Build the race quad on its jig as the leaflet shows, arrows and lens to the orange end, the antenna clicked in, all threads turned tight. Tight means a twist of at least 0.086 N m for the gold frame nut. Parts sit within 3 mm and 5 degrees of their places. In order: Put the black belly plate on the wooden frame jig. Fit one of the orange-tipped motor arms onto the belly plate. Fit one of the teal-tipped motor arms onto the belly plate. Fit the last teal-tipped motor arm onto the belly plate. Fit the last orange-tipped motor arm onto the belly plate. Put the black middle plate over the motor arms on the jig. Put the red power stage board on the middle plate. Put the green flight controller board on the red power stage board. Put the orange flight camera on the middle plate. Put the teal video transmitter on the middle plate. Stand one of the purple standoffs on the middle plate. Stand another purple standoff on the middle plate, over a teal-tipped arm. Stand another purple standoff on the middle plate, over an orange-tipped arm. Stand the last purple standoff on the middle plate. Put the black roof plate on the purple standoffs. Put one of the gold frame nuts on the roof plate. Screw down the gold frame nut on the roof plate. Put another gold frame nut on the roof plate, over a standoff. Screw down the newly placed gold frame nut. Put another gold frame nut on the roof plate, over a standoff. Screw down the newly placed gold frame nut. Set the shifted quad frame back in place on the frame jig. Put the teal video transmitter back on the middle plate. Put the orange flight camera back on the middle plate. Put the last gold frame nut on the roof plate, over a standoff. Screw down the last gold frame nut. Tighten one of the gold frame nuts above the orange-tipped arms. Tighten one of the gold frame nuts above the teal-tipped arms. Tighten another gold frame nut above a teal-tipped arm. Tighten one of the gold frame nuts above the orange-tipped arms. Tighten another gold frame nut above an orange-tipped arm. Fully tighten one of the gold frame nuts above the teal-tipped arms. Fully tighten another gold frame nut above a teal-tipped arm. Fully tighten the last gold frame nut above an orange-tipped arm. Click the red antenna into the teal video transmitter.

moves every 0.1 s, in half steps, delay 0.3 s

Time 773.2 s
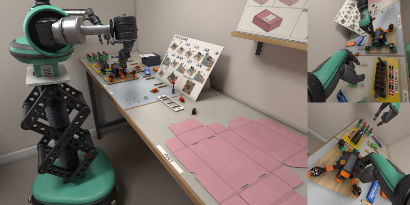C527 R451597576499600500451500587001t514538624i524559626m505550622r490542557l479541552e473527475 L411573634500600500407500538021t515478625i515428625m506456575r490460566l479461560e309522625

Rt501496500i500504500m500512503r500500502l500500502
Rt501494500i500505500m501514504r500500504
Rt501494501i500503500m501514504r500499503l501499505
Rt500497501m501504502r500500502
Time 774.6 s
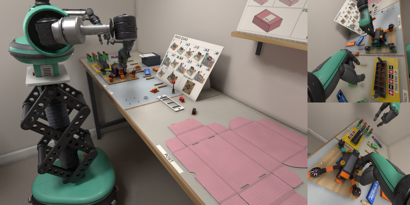C527 R450597576500600500450500587020t515529624i524564625m506565625r490541565l479539560e473526476 L411573634500600500407500538021t515478625i515428625m506456575r490460566l479461560e309522625

Rt500501500i499500500m500499500
Rt501506498i499498499m500498499r500500499l500500499
Rt501512496i499495498m500496498r500500497l500500497
Rt502518493i499492497m500493496l501500497
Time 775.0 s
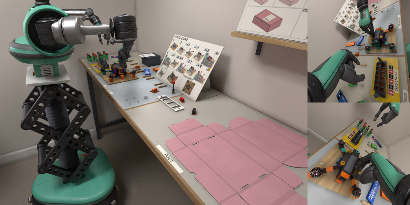C527 R450596576500600500450500587011t515533625i524560625m506559625r490541566l479539560e473526476 L411573634500600500407500538021t515478625i515428625m506456575r490460566l479461560e309522625

Rt502516494m500494497r500500497
Ri499493498r500500497l501501497
Rm499494498
Rt501508497i499496499m499496498r500500497l500500498
Rt502509497r500500497l500500498
